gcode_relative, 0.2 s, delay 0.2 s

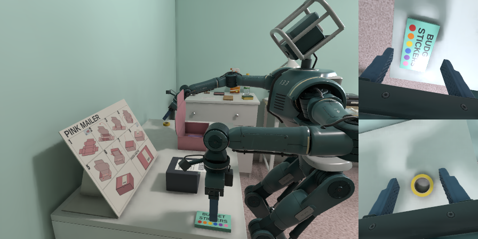R 716 -287 59, 60 2 -80, 1 -100 -1, 66. L 381 525 57, -1 0 -100, -3 -100 0, 78. Base. Camera 379 1068 483, 17 -94 -30, -98 -18 -1

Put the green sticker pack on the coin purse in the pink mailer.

T2 G91 G1 X-0.2 Y0.4 Z-18.9
